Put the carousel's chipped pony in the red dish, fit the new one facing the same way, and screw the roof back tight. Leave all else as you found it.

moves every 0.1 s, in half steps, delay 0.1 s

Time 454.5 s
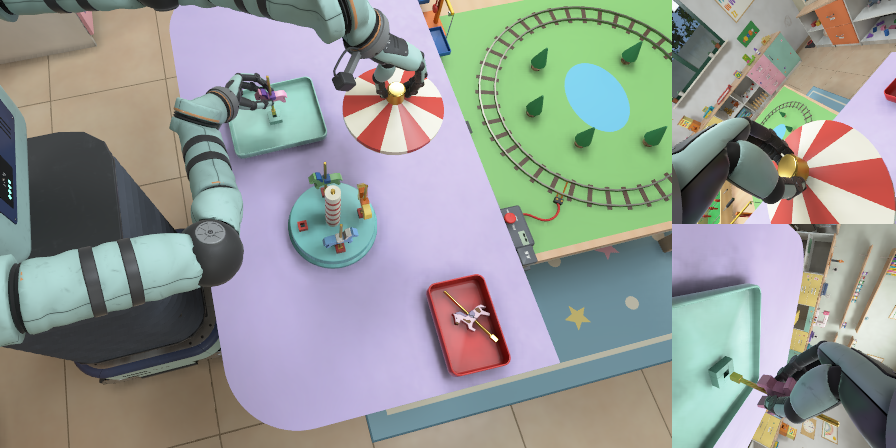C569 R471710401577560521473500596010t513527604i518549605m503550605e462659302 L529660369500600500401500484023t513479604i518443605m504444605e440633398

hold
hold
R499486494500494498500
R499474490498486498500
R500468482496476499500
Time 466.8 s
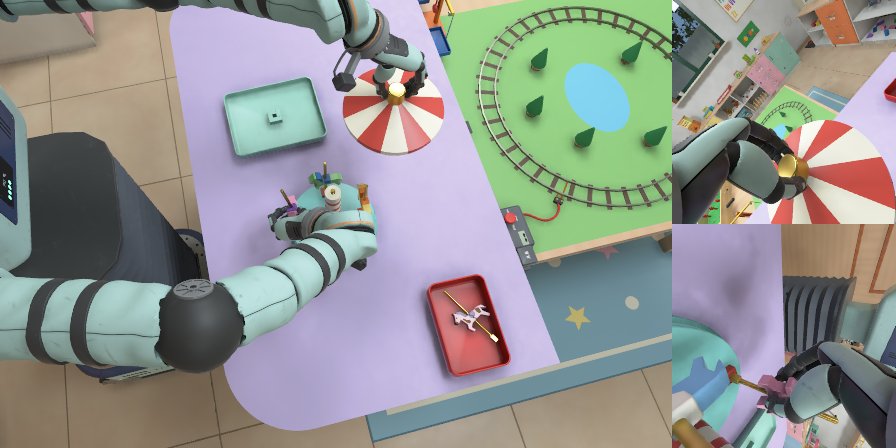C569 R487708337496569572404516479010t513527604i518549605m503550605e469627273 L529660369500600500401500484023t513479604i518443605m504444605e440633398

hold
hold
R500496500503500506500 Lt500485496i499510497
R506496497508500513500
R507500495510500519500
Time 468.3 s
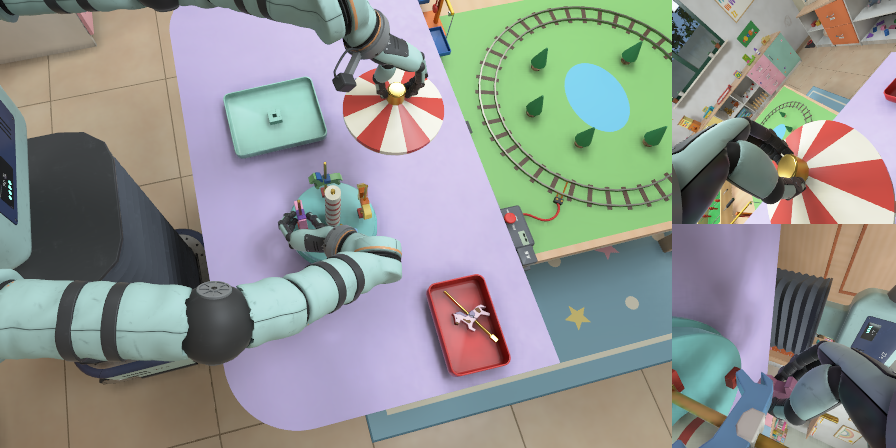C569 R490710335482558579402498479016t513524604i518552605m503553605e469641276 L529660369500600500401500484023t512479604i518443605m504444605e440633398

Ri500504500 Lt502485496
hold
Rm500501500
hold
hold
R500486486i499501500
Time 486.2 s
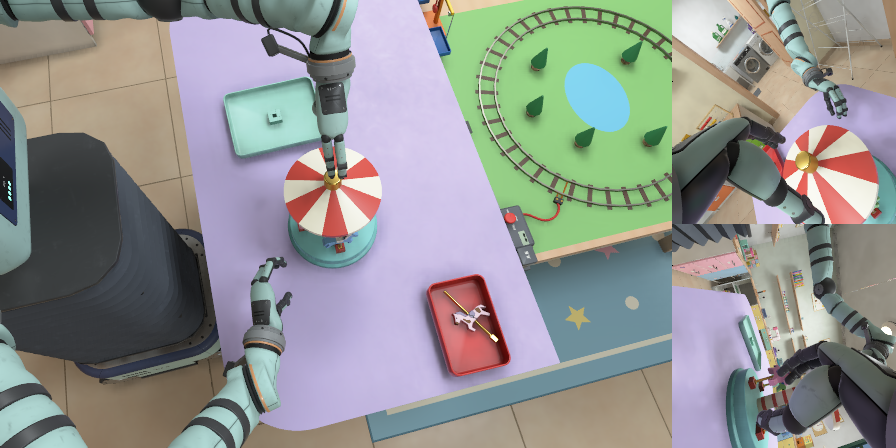C569 R482709304536573558472449581045t512511604i518567605m503568605e447631225 L503665347500600500481500598081t513510603i518414605m504410605e439643402

hold
hold
hold
hold
hold
R498500500 L494498501
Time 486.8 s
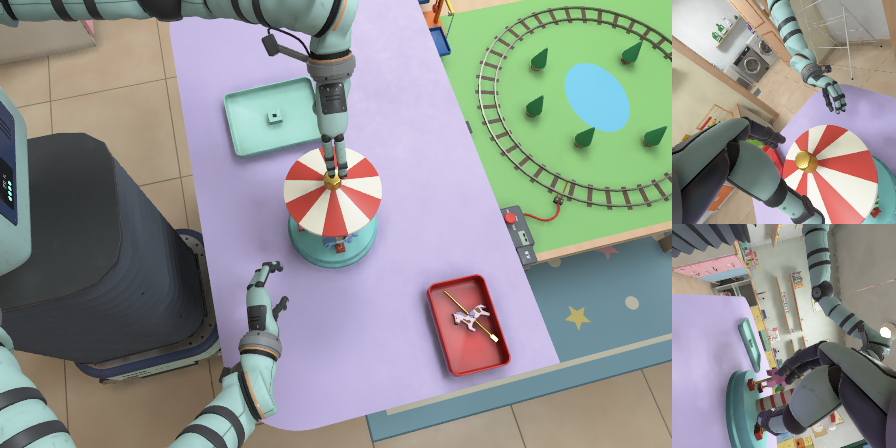C569 R481708303536573559472449581045t512510604i518568605m503568605e446630224 L503665348500600500481500598081t513510603i518414605m503411605e439643403

hold
hold
hold
hold
hold
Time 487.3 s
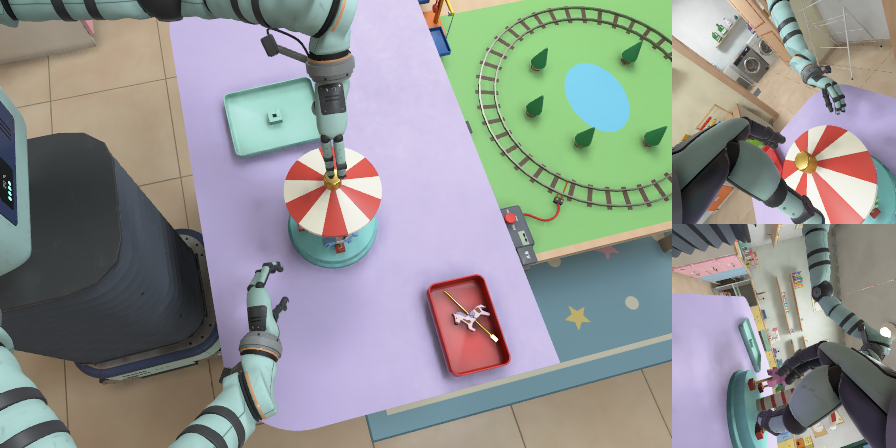C569 R481709303536573559472449581045t512510604i518568605m503568605e446630224 L503665347500600500481500598081t513510603i518414605m503411605e439643403

hold
hold
hold
hold
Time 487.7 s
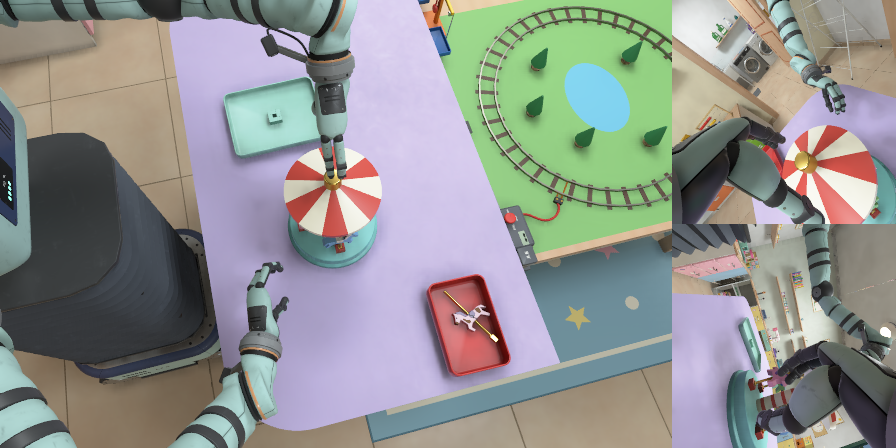C569 R481709303536573559472449581045t512510604i518568605m503568605e446630224 L503665347500600500481500598081t513510603i518414605m503411605e439643403

R498496502
done
